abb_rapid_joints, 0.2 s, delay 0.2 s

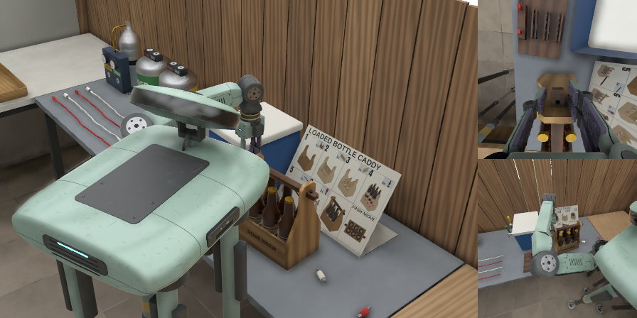R joints -80 115 67 113 58 99 -116, 600 103 275, 0 0 -100, 97 -26 0, 38. Torso joints 619. Base. Camera -787 -700 1261, 73 44 -53, 52 -85 0
MoveAbsJ [-80.0,115.2,66.7,112.8,57.8,99.5,-115.9], vmax, fine, tool0;
g_MoveTo 38.4;
Set_torso [618.8];
Set_base [0.0,0.0,0.0];

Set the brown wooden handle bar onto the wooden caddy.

MoveAbsJ [-78.0,113.7,62.8,109.4,57.9,105.2,-116.5], vmax, fine, tool0;
g_MoveTo 38.5;
